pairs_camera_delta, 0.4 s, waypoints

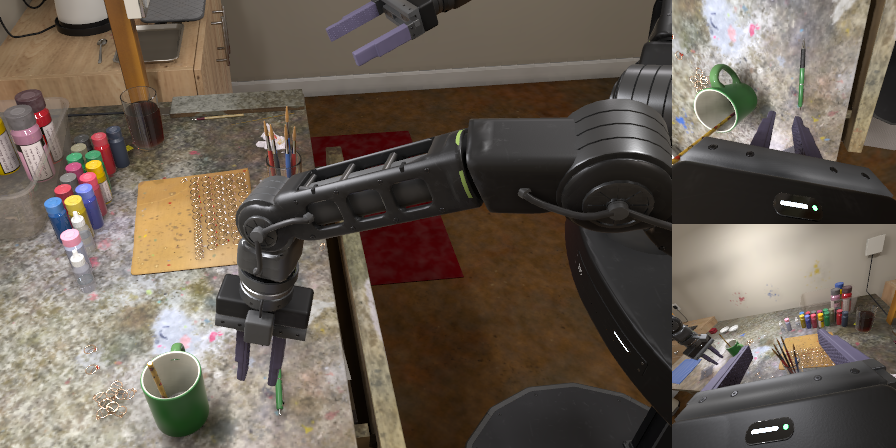R 19 -304 1043, -86 50 -6, -37 -55 75, 110. L -104 196 827, -14 79 59, 98 17 0, 30. Camera 783, -1 -76 -65

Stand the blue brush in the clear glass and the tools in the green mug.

R: position x=+0 y=+0 z=+0 rotation rx=+0.0 ry=+0.0 rz=+0.1 | L: position x=+23 y=+42 z=+44 rotation rx=+24.1 ry=-2.9 rz=-12.1
